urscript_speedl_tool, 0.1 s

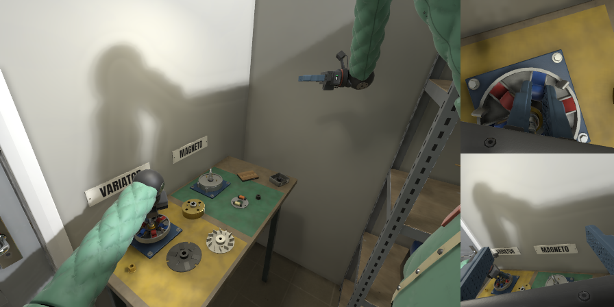R 293 106 901, -99 7 15, 16 14 98, 110. L -267 563 605, -20 91 35, 89 3 45, 14. Base. Camera 624, 2 44 90, 100 -4 0

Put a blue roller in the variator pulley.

speedl(in_tool([-0.002, 0.005, -0.001, 0.00, 0.00, 0.00]), a=5) # right
rq_move(0) # right
speedl(in_tool([-0.002, -0.004, 0.006, -0.05, 0.00, -0.02]), a=5) # left
rq_move(254) # left
set_base([0.000, 0.000, 0.00])
